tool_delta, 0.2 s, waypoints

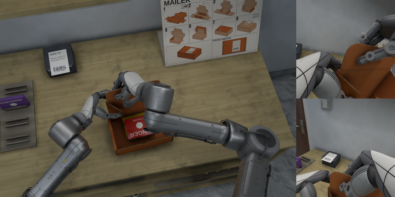R -111 1051 486, -47 88 -7, -28 -8 96, 0, tips 18 44 133, 23 58 135, 6 57 135, -11 56 131. L -119 1129 473, 80 58 14, 17 0 -99, 49, tips 13 -19 134, 25 -85 136, 7 -85 136, -12 -85 131. Base. Camera 1298, 0 91 41, 100 0 0

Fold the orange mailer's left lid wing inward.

R498499506501500501500t497529486i498482491m500492496r500495498 L497503497495500502501t500500499i500500500m500500500r500500500 B500500500
